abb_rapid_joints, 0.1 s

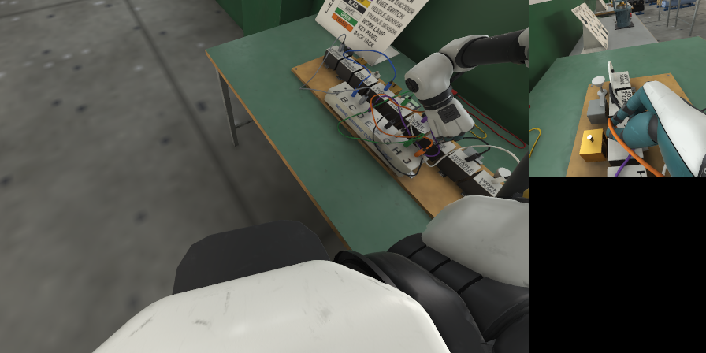R joints -46 127 65 -86 88 10, 339 -669 104, -5 -71 -70, -100 1 6, 0, tips 16 36 126, 17 52 126, 6 44 69, -10 40 61, -21 39 55. Torso joints 215. Base. Head -12 57. Camera 133 -20 524, 38 -11 -92, -21 -98 3
MoveAbsJ [-45.9,127.4,65.5,-85.6,88.0,10.1], vmax, fine, tool0;
g_MoveTo 0.0;
Set_thumb [15.5,35.8,125.7];
Set_index [17.3,52.4,126.0];
Set_middle [6.0,43.8,69.1];
Set_ring [-9.7,40.3,61.3];
Set_little [-20.7,39.0,55.3];
Set_torso [214.7];
Set_base [0.0,0.0,0.0];
Set_head [-12.3,57.4];

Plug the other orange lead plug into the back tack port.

MoveAbsJ [-47.0,127.5,64.9,-85.1,87.3,10.0], vmax, fine, tool0;
Set_thumb [16.4,56.6,118.1];
Set_index [19.5,34.3,118.4];
Set_middle [6.0,43.8,66.1];
Set_ring [-9.7,40.3,59.6];
Set_little [-20.7,39.6,53.3];
Set_base [-0.1,-0.1,0.0];
